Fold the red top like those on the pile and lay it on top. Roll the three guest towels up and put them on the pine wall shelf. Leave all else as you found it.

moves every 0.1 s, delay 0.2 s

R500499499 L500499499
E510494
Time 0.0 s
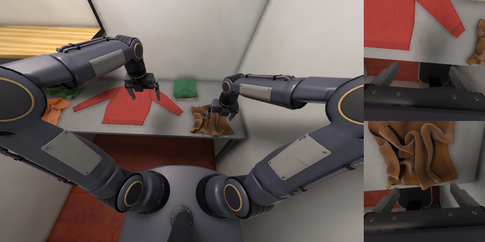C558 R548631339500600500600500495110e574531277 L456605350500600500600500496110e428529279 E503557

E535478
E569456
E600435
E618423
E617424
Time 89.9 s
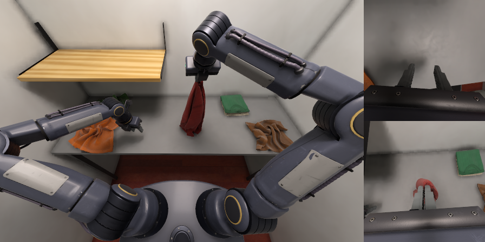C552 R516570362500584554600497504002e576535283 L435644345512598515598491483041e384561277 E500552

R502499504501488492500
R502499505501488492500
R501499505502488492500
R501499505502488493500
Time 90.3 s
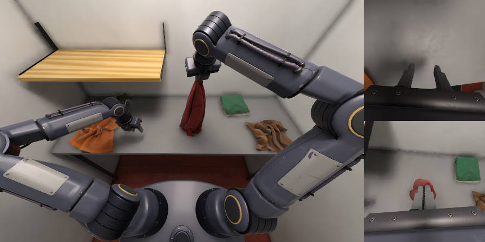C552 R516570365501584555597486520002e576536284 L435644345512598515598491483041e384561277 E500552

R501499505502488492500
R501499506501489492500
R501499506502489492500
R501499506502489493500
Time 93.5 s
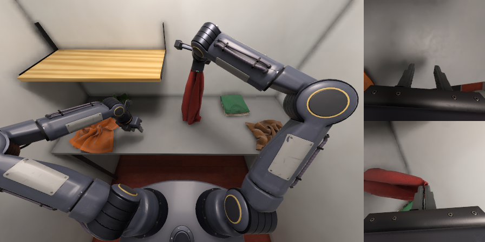C552 R517570395501567574518427566002e574544300 L435644345512598515598491483041e384561277 E500552

R498500520506497496500
R498500522507497496500
R497500523507497496500
R498500523508497496500
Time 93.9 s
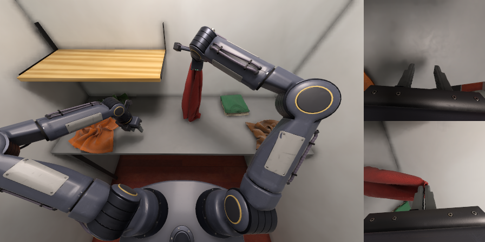C552 R516571405500560580510420560002e572547304 L435644345512598515598491483041e384561276 E500552

R497499523508497496500
R498500524508497496500
R497500524507498497500
R497500522507498497500
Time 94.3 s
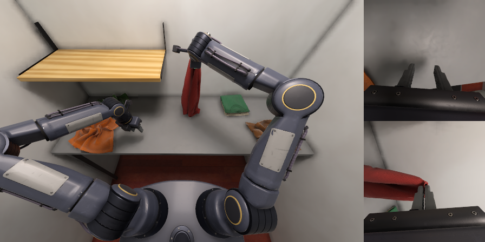C552 R514571414500552585503415552002e569550309 L435644345512598515598491483041e384561276 E500552

R499499514
R501499505
R501498499
hold
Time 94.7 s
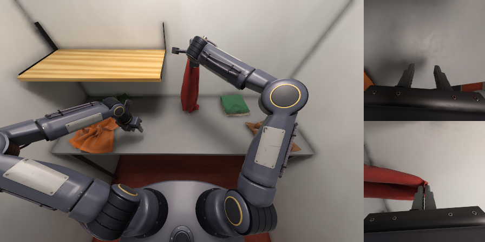C552 R514571420500547588500412547002e567552311 L435644345512598515598491483041e384561276 E500552

hold
hold
hold
hold
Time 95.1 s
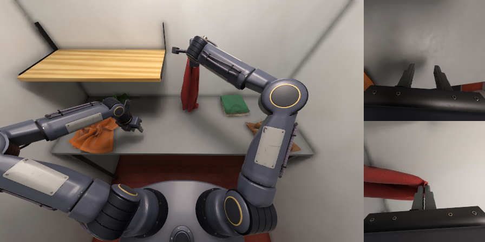C552 R513571420500547588500412547002e567552311 L435644345512598515598491483041e384561276 E500552

hold
hold
hold
hold
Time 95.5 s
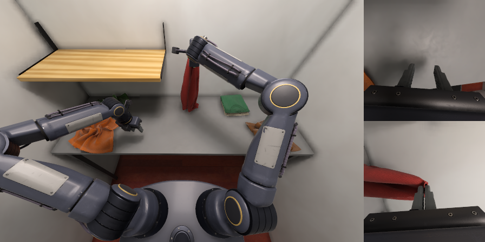C552 R513571420500547588500412547002e567552311 L435644345512598515598491483041e384561276 E500552

hold
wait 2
R500505497e502503503
R499511495499500500500
R498515493
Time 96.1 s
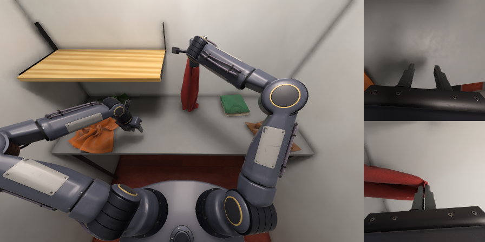C552 R513572420500547588500412547002e567553312 L435644345512598515598491483041e384561276 E500552

R498515492498500500500
R498516491498500500500
R499516490498500500500
R499516489498500500500
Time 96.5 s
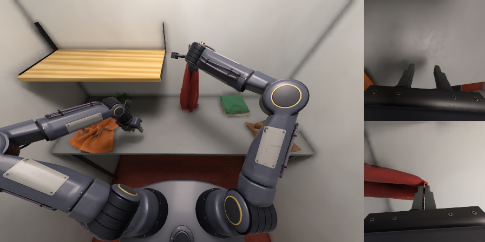C552 R512578418500549587500413549002e568553311 L435644345512598515598491483041e384561276 E500552

R499516488498500500500
R498517488498500500500
R498518488498500500500
R498519486497500500500e504502501
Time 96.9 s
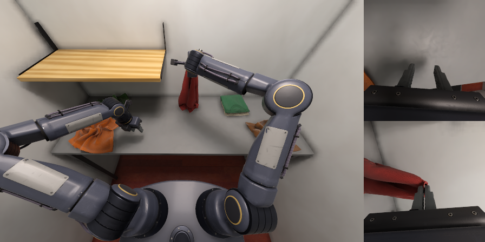C552 R511585414500551586500414551002e570552310 L435644345512598515598491483041e384561276 E500552

R499520484497500500500e505502501
R498521483497500500500
R498522481497500500500
R498522478497500500500
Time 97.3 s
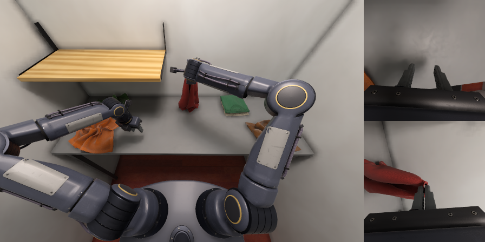C552 R510593408500555584500416555002e571552310 L435644345512598515598491483041e384561277 E500552

R498522476497500500500
R498523475497500500500
R498524475496500500500
R498525473496500500500
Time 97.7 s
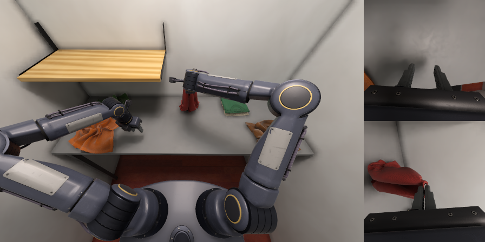C552 R509604398500558581500419558002e572551308 L435644345512598515598491483041e384561277 E500552

R498524472496500500500e503501500
R498525471496500500500
R498524472496500500500
R499524472496500500500
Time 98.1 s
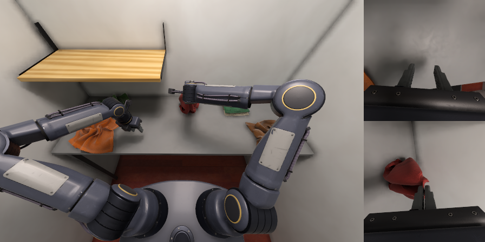C552 R508613389500562578500422562002e573551308 L435644345512598515598491483041e384561277 E500552

R499523472496500500500
R498522472496500500500
R498521473495500500500
R498520474495500500500
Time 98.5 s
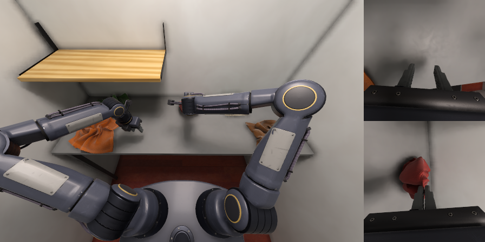C552 R507624376500567575501425567002e573551308 L435644345512598515598491483041e384561277 E500552

R499520475495500500500
R499518477496500500500e500505505
R500518478496500500500
R500517478495500500500
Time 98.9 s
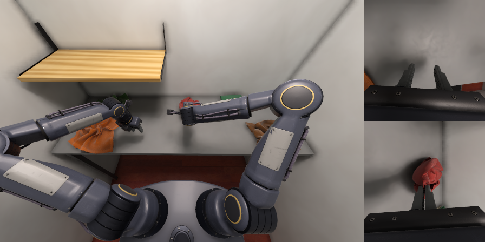C552 R506632367500571570501430571002e572551309 L435644345512598515598491483041e384561277 E500552

R499516478495500500500
R499516478495500500500
R500515479495500500500
R500516478494500500500
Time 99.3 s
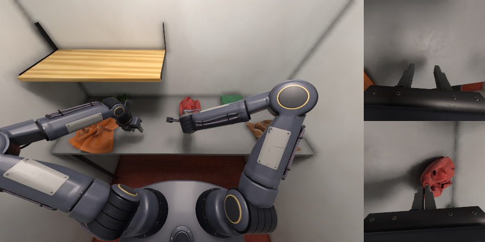C552 R506638359500575566501434575002e571553310 L435644345512598515598491483041e384561277 E500552

R499515478494500500500
R499514479494499500500
R499514479494499500500
R500514480494500500500e498507507
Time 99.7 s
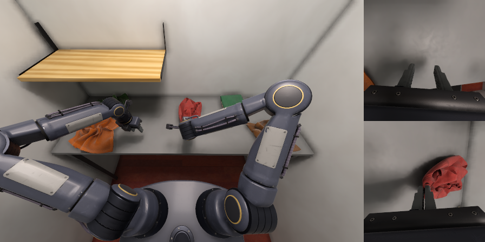C552 R506645351501580560501440580002e570554312 L435644345512598515598491483041e384561277 E500552

R500513481495500500500e498508507
R500513480494500500500
R500513479494500500500
R500512480494500500500
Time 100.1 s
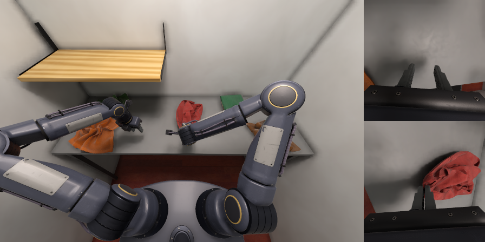C552 R505651343500584554500446584002e569556314 L435644345512598515598491483041e384561277 E500552

R500512481494500500500
R500511481493500500500
R500510482494500500500
R500506488496500500500
